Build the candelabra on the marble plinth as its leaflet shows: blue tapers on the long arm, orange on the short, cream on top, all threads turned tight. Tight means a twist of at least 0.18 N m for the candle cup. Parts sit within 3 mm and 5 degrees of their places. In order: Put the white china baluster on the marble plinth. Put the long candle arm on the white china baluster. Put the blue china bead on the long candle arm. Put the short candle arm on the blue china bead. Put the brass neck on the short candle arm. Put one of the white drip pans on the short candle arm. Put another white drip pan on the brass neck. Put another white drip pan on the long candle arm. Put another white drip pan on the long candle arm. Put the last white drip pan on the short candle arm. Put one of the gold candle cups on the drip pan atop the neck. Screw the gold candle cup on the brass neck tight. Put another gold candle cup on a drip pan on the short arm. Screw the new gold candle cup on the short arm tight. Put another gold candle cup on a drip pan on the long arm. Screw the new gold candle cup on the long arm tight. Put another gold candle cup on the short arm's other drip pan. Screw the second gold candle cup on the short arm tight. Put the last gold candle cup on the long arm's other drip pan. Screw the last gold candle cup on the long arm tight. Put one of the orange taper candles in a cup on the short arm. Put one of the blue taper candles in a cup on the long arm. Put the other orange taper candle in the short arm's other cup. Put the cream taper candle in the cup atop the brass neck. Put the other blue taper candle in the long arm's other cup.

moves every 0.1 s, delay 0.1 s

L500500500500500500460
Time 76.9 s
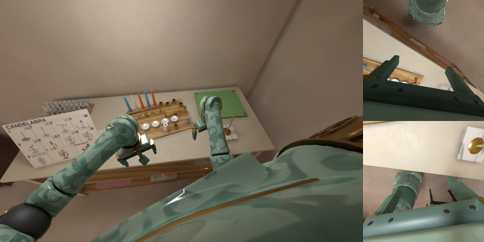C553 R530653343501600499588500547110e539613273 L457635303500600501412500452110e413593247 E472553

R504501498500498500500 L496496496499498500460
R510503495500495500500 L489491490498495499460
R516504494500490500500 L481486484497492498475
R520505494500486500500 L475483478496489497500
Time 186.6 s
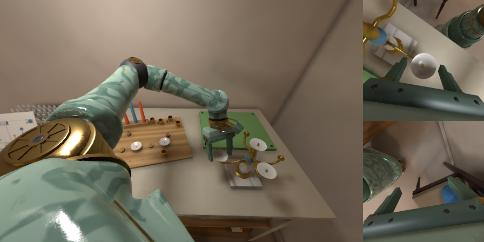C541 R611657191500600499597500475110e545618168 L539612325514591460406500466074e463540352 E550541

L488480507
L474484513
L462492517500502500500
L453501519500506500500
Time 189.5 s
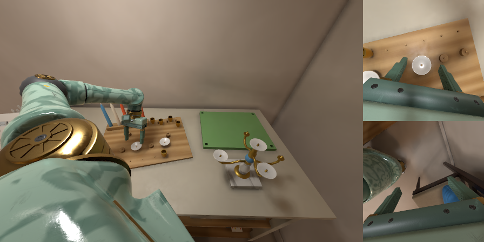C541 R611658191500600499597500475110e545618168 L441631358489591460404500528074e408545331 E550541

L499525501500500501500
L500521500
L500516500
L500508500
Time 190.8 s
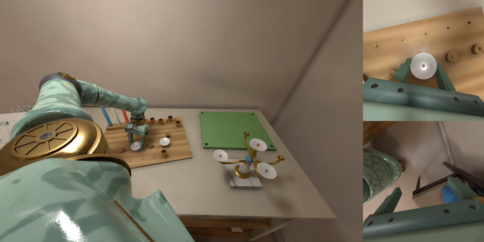C541 R611658191500600499597500475110e545618168 L441641358488591459404500528055e414545336 E550541

L500483499500499500500
L504472499500497499500
L511462498499494500500
L521458497499491500500
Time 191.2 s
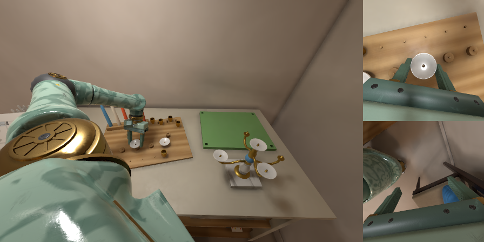C541 R611658191500600499597500475110e545618168 L442632358490591459403500524055e408544331 E550541

L531459497499489500500
L540462496499488500500
L546466496499487500500
L549469496499485500500
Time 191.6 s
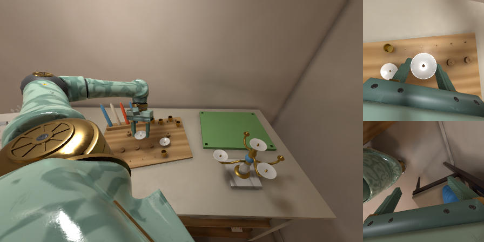C541 R611658191500600499597500475110e545618168 L454617357496591458401500510055e408543331 E550541

L551472497499484500500
L552475497499484500500
L553478497500484499500
L553479498500484499500
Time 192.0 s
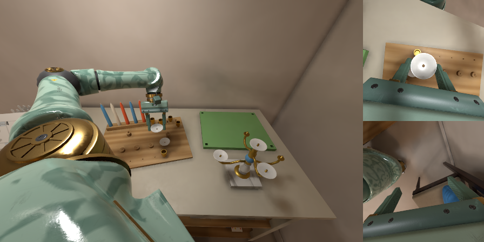C541 R611658191500600499597500475110e545618168 L478603356506590458401499484055e417542339 E550541

L554480498500484499500
L554481498500485500500
L554482499500486500500
L554483499500488499500e533491514
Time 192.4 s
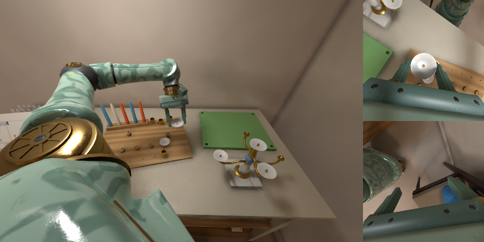C541 R611658191500600499597500475110e545618168 L502595355515590460407499462055e430540346 E550541

L555485498501489499500
L555486498501491499500
L554487498501494499500
L554489497
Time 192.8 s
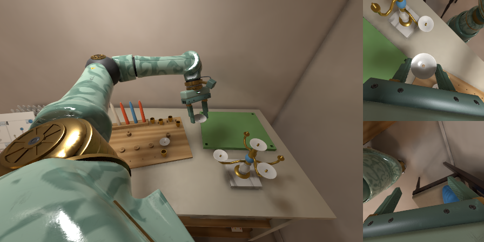C541 R611658191500600499597500475110e545618168 L525588354522590463414500449055e448536351 E550541

L555490496
L555493495
L555495494
L555499492
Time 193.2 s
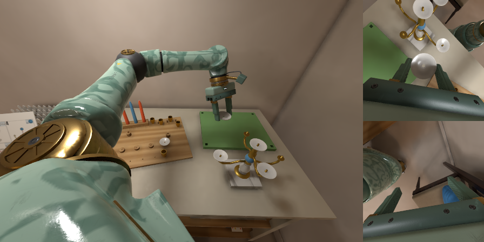C541 R611658191500600499597500475110e545618167 L549584352522590463415499448055e471534351 E550541

L554502490
L553507487
L551513484
L547519481
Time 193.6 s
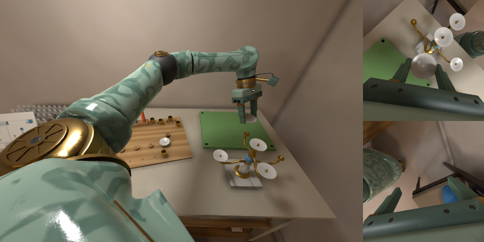C541 R611658191500600499597500475110e545618167 L570585348522590463415499448055e489535347 E550541

L541525478
L533528477
L525528479
L517525483
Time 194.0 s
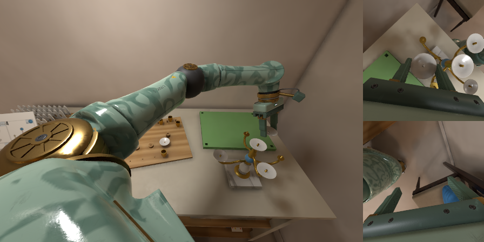C541 R611658191500600499597500475110e545618168 L588595339522590463415499448055e507541338 E550541

L510520487
L505513492
L502506496
hold
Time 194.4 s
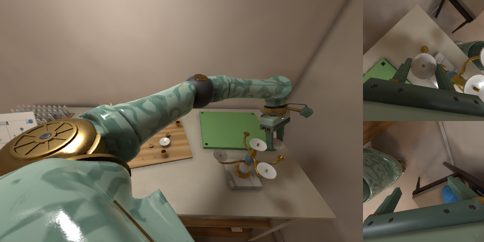C541 R611658191500600499597500475110e545618168 L594604333523590464415500448055e512546334 E550541

hold
hold
L505501491
L511502483500499501500
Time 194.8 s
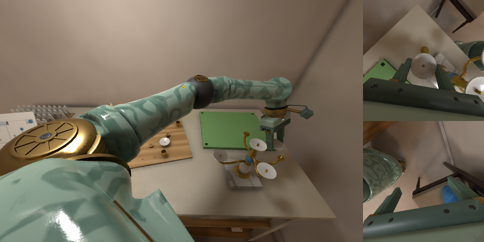C541 R611657191500600499597500475110e545618167 L595604331523590464415500448055e513546333 E550541

L512504481
L510505485
L506506491
L503506495
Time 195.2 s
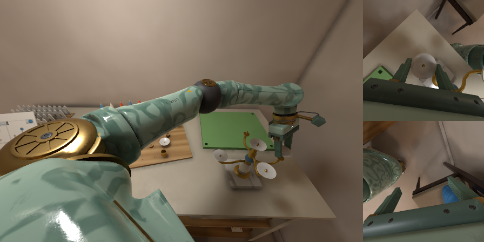C541 R611658191500600499597500475110e545618168 L599606325522591464415499447055e516547330 E550541

L500504498
hold
hold
L500499500
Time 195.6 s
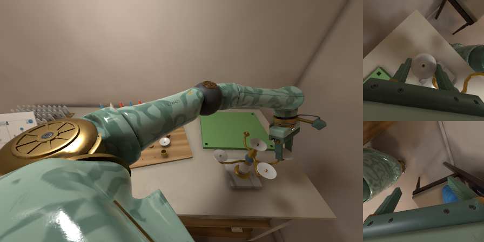C541 R611658191500600499597500475110e545618168 L599608325522591464415500447055e517548329 E550541

hold
hold
L500501499
L500503498
L500506499
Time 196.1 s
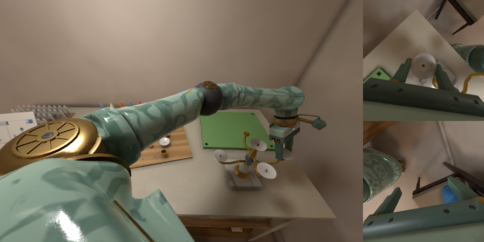C541 R611658191500600499597500475110e545618168 L599608324522591464415500447055e517549328 E550541

L500508499
L500508500
L499507500
L499504500
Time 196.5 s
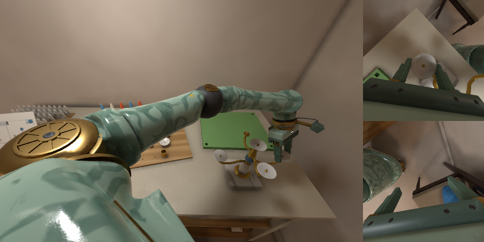C541 R611658191500600499597500475110e545618167 L600611324522591464415500447055e518550328 E550541

L500501500
hold
hold
L499499500500500500519
